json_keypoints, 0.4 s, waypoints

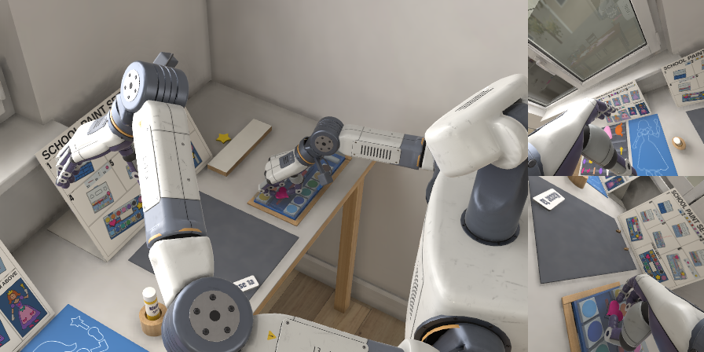R 447 -509 21, 5 -16 -99, 95 31 0, 14, tips 17 27 107, 17 66 107, 6 45 63, -10 43 56, -22 42 51. L 625 -10 518, 0 0 -100, -100 0 0, 96, tips 15 12 123, 21 -106 124, 4 -106 125, -13 -107 122, -28 -104 102. Base. Camera 204 746 1310, 16 -70 -69, -98 -21 -1
{"right": {"points": [440.4, -490.2, 139.4, 430.4, -514.5, 21.1, 462.7, -503.9, 21.0], "thumb": [17.1, 26.6, 106.7], "index": [17.5, 65.7, 107.4], "middle": [6.3, 45.3, 63.0], "ring": [-10.4, 43.0, 56.3], "little": [-21.9, 41.7, 51.1]}, "left": {"points": [624.8, -9.5, 638.3, 566.8, -9.6, 518.3, 682.8, -9.4, 518.3], "thumb": [15.1, 12.0, 123.1], "index": [21.1, -105.7, 124.2], "middle": [4.0, -106.2, 125.3], "ring": [-12.5, -106.9, 121.5], "little": [-28.1, -104.4, 102.2]}, "base": [0.0, 0.0, 0.000]}

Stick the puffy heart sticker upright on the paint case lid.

{"right": {"points": [440.5, -490.3, 138.2, 423.5, -516.9, 19.9, 469.3, -501.8, 19.8], "thumb": [15.1, 17.3, 106.9], "index": [16.5, 77.7, 107.3], "middle": [6.3, 43.3, 70.0], "ring": [-10.4, 42.0, 59.3], "little": [-20.9, 38.7, 54.1]}, "left": {"points": [625.0, -10.0, 638.3, 567.0, -10.1, 518.4, 683.0, -9.9, 518.3]}, "base": [0.0, 0.1, 0.000]}
